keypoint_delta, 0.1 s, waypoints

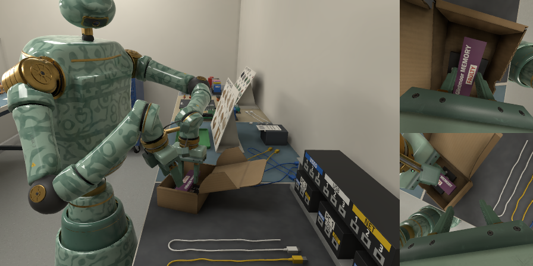R -72 391 723, 28 92 28, 60 6 -80, 60. L -31 478 873, 0 100 -1, -95 0 32, 41. Base. Camera 1340, 1 34 94, 100 -2 0

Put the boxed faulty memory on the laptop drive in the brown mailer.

R499501500501499501501499500 L499523500506501499495501503 B500500500
